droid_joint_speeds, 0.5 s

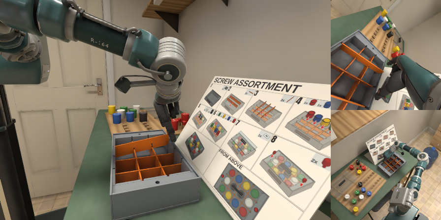R joints -51 102 30 73 147 -66 -112, 483 -482 989, 24 -3 -97, 18 98 2, 66, tips 15 -8 124, 15 101 125, 6 44 74, -10 40 66, -21 39 59. Torso joints 739. Base. Camera 284 -881 1162, 42 88 -25, 91 -42 3

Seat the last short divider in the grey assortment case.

[-0.26, 0.06, 0.02, -0.06, 0.18, 0.12, -0.19, 0.31, 0.000, 0.000, 0.000, 0.000, 0.000, 0.000, 0.000, 0.000, 0.000, 0.000, 0.000, 0.000, 0.000, 0.000, 0.000, 0.000, 0.000, 0.000, 0.000]
